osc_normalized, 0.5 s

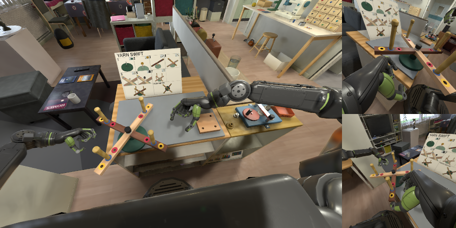R 325 -82 249, -45 54 -71, 77 64 0, 40, tips 15 9 124, 15 84 125, 6 44 74, -10 41 66, -21 39 59. L 375 352 77, -43 -64 -64, -83 56 0, 29, tips 16 -16 107, 16 -77 107, 6 -43 74, -10 -40 66, -21 -39 59. Head -9 53. Camera 95 -10 624, 59 -9 -80, -15 -99 0

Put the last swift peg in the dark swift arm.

done
